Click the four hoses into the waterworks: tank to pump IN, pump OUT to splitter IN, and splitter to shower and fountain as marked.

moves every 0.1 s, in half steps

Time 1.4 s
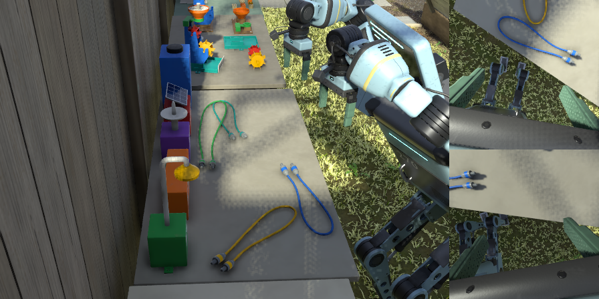C532 R561679657500600500458500591110e621641702 L575669560500600501459499591110e624643508

hold
B504499495
B515498483
B529495466
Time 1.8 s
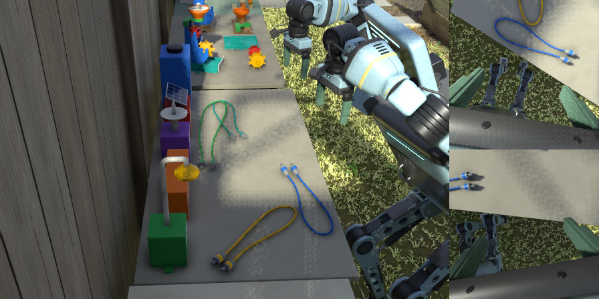C532 R560678661499600500462500592110e621641702 L571668563499600500463499593110e619643509

B542493451
B551491441
B555489435
B555488434
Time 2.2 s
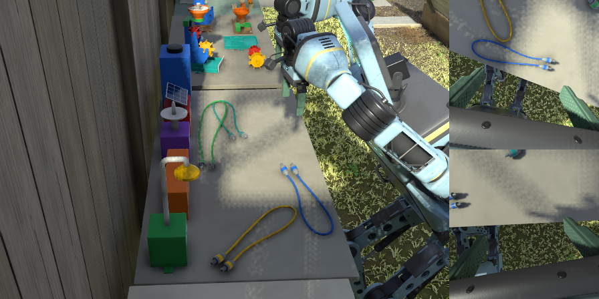C532 R551679677500600500479500598110e620641706 L544669579500600501480499598110e585643516

B552489438
B545492446
B535494459
B521496475
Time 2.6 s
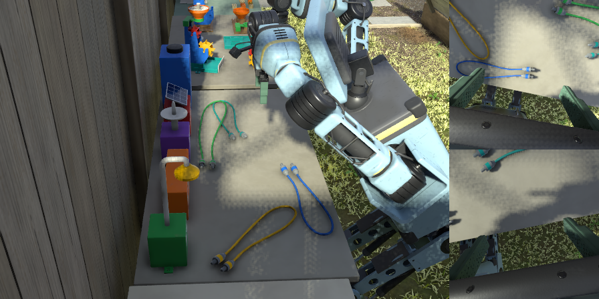C532 R546679691500600500494500600110e619641711 L524669596501600500495500600110e553643529

B507498490
hold
hold
hold
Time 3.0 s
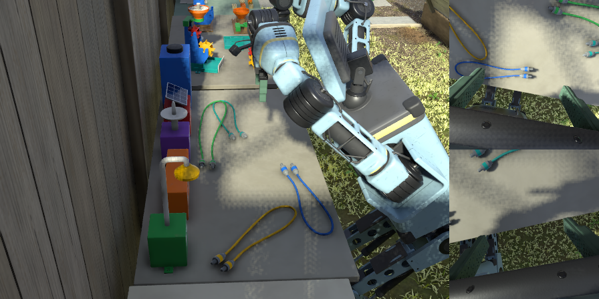C532 R548679692500600500495500600110e620641711 L525669597500600501496499600110e551643531

hold
hold
hold
hold
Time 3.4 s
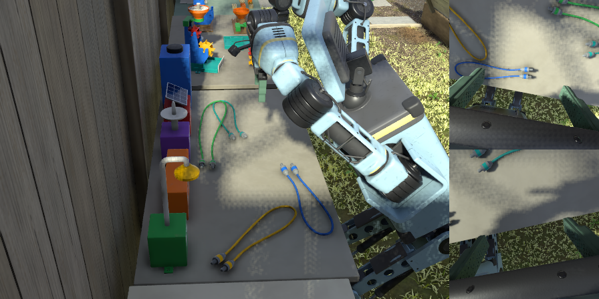C532 R548679692500600500495500600110e620641711 L525669597500600501496499600110e550643531

hold
R486516493499486504460 L500506473
R470532484498470509460 L502512444
R456548475497456513460 L502518416
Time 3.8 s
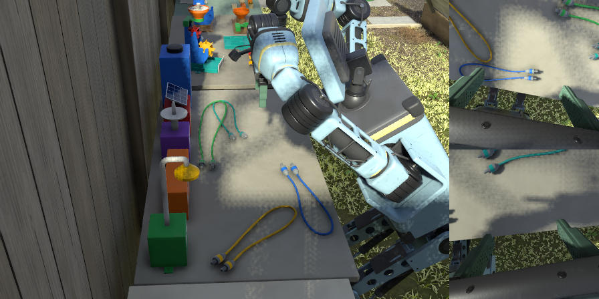C532 R543683690495600498480501598084e618644714 L525671589500600501496499600110e549644524

R447558471496446517460 L502522397e500514394
R444562469494440518460 L503522389e507516390
R444562467491440516469 L505522389e514522393
R443564465489442515500 L505524390e519528398
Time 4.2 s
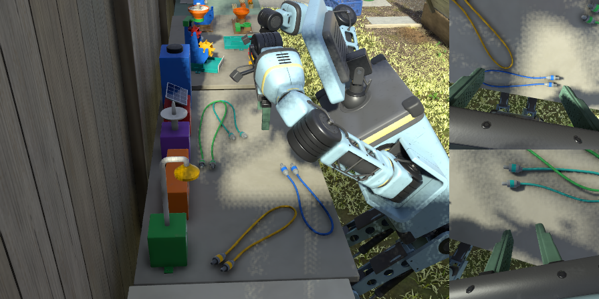C532 R531697683486598488439501579032e608654721 L526676564500600501496499600110e551648500

R445564465487442515500 L503524391e522532403
R448562466486442513500 L503522391e529534408
R448562466484440512500 L505522390e534538411
R450562466484440510500 L505524390e539538416
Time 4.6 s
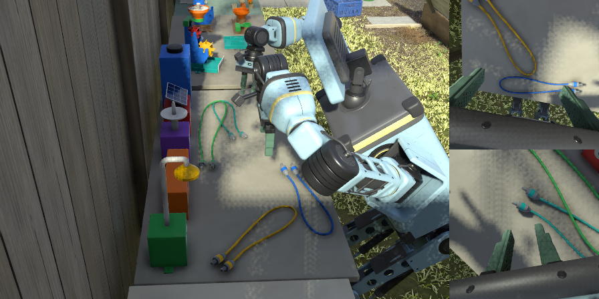C532 R520709676486595473413501549032e597663725 L527680543500600501496499600110e557656479

R452562467483442508500 L503524391e545536423
R454564467483442506500 L503524391
R456564468480442504500 L503522391
R464570473480440502500 L503522389
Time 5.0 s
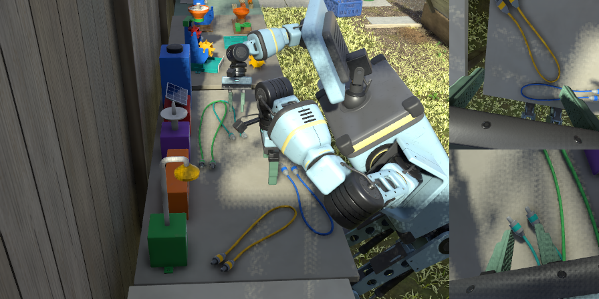C532 R509725668501589454400501500032e581666722 L528686515500600501496499600110e567665462

R475574481484444499500 L504522395e560532446
R487566488490462500500 L503518418e551516462
R497550495494482501500 L502512444e536510476
R500528500 L502506473e518506488
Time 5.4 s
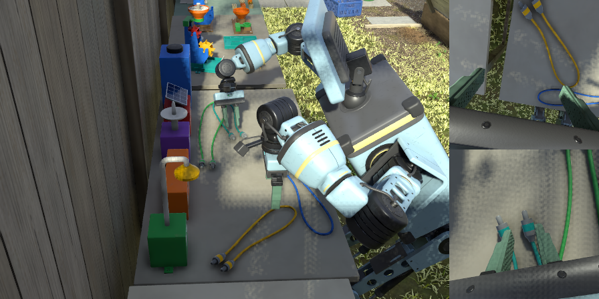C532 R506738665513585449403500476032e569671718 L528690499500600501496499600110e578671453

R500510500500498500500 Le507500496
R500500500
hold
hold
hold
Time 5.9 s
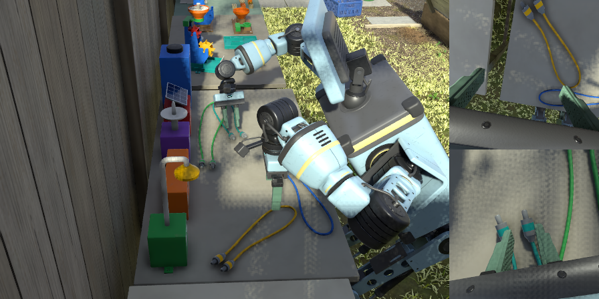C532 R506738665513585450403500475032e569671718 L528690499500600500496500600110e579671453

R497516488491496498500
R495534478483494496500
R495542485
R497540495496498499500
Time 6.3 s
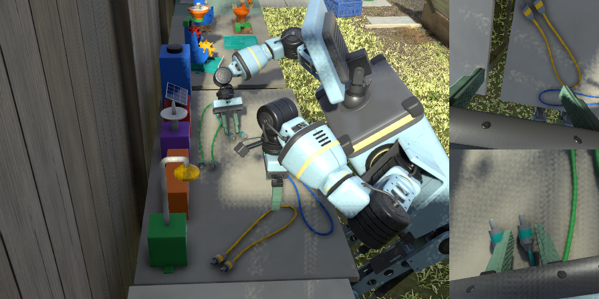C532 R505744662517581444404500472032e565675717 L528690499500600500496500600110e579671453

R502530498
R502522500
R500512502
hold
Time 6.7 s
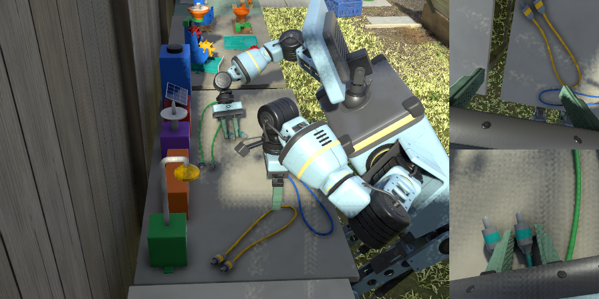C532 R505748662517580443404499472032e564677717 L529690499500600500496500600110e579670453

hold
L498500500
R500512502502500500469
hold
hold
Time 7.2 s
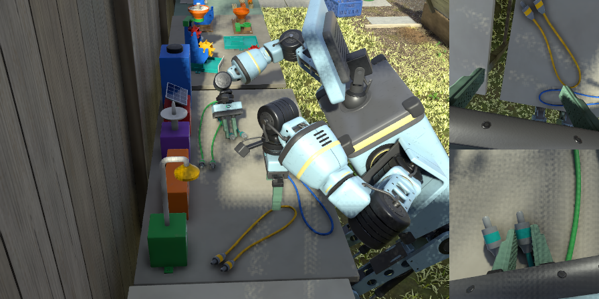C532 R505747662517580443404499472020e564677717 L529690499500600500496500600110e579671453

hold
R500508500
R500488500
R498462502502506500500
R493428514504528499500
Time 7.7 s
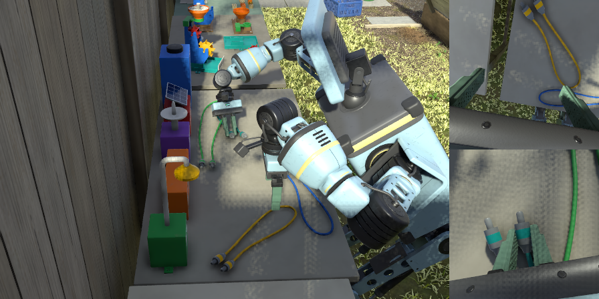C532 R505744662516581443404500473019e565675717 L528690499500600500496500600110e579671453

R487414534506550501500e561472526
R477436564506560501500e566484529
R470470590506566499500e559502528
R467492605506568499500e553512526
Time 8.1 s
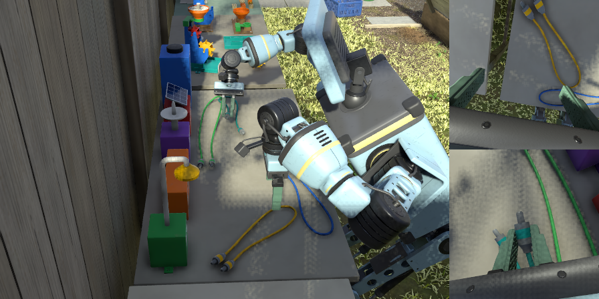C532 R500731676491583445401501517020e579672724 L528690499500600500496500600110e579670453

R468500607508566498500
R470504609508566498500
R470504609507566496500
R471504611507568494500
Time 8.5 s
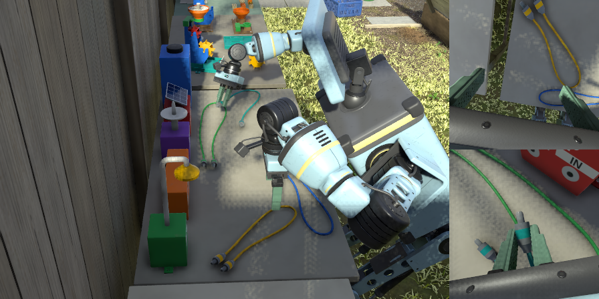C532 R493731700468586460422500563020e587675727 L528690499500600500496500600110e579671453

R471504611507568494500
R473504610505566495500
R472506608505566495500e481472486
R465516602505568493500e460468476
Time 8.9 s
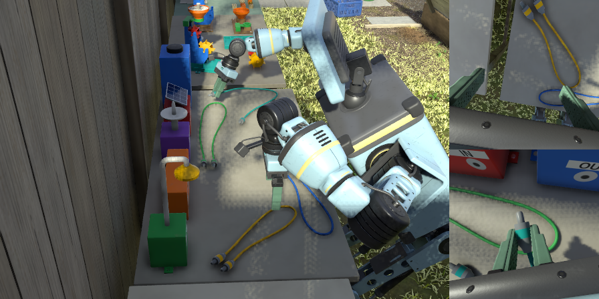C532 R487732724457589482463501593020e586672726 L528690499500600500496500600110e579671453

R456526589503564493500e440474468
R455534555503540497500e437494473
R462534523502516500500
R478522505
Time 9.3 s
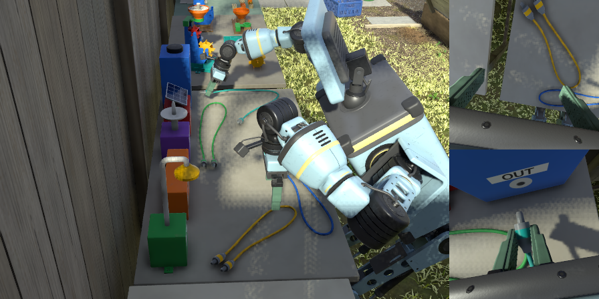C532 R478739737457590498495500600020e574670721 L528690499500600500496500600110e579671453

R491506498500502500500
hold
hold
R500502500
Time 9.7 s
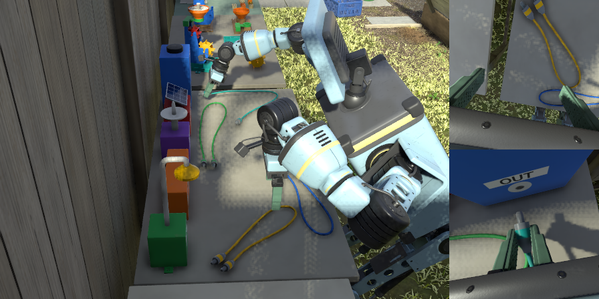C532 R477739737456590498496500600020e573671720 L528690499500600500496500600110e579671453

hold
R491498504
R474490512500500502500
R466490511
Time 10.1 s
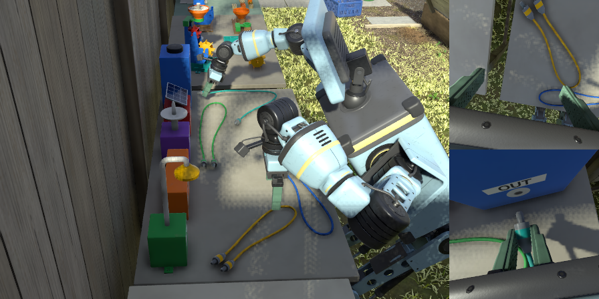C532 R474739738456590498496500600020e570672719 L528690499500600500496500600110e579671453

R471496506
R478500501
R477498499500500502500
R479498496
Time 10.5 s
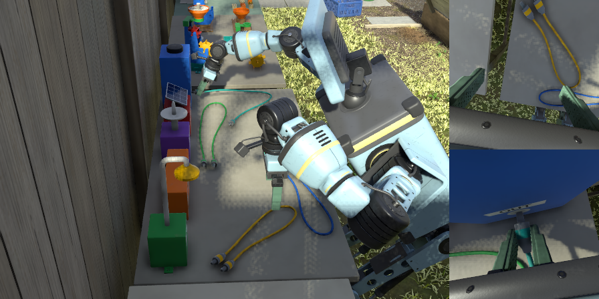C532 R468738739455589498495500600020e564674716 L528690499500600500496500600110e579671453

R481500496500500502500
R476500495
R470498492499500506500
R469498490499500506500
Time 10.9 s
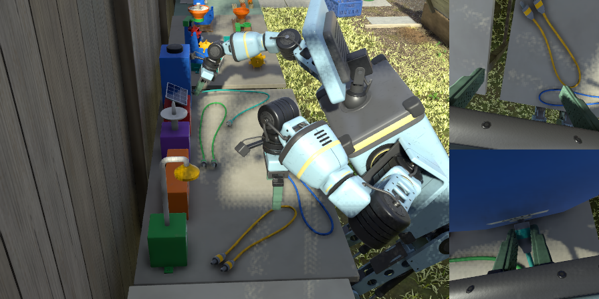C532 R466738739455590498496500600020e561675714 L529690499500600500496500600110e579671453

R465498489500500508500
R463498488
hold
hold
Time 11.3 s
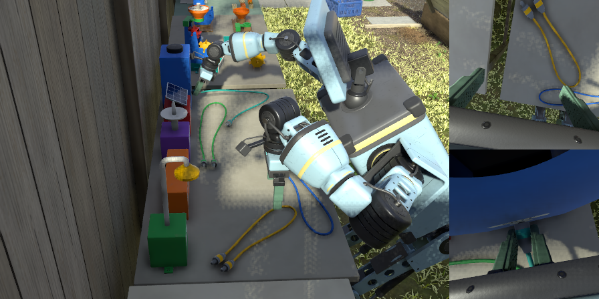C532 R465738738455589499496500600020e560675713 L529690499500600500496500600110e579671453

R473498487500498508500
hold
hold
R482498494499498504500
R494500499498498500500
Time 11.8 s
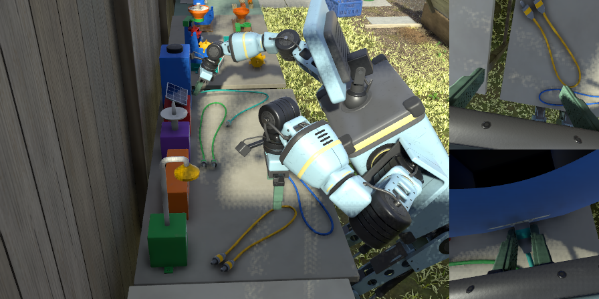C532 R465738739455589498496500600020e560675714 L529690499500600500496500600110e579671453

R500500500500498500500
R504500501500500498500
R504500501
hold
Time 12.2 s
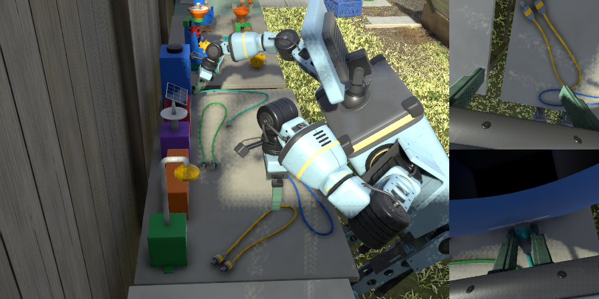C532 R465738739456590498495500600020e560675714 L528690499500600500496500600110e579671453

hold
E506508
E520531
E539559
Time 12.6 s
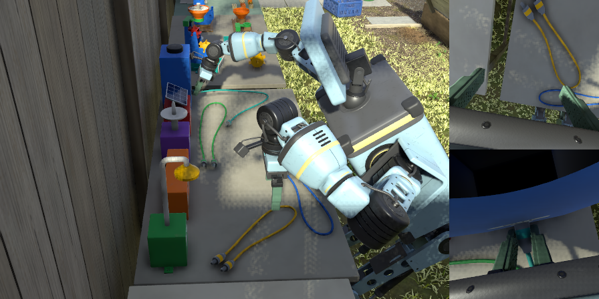C532 R465738739456590498495500600020e560675714 L528690499500600500496500600110e579671453

E551578
E550575
E534552
hold
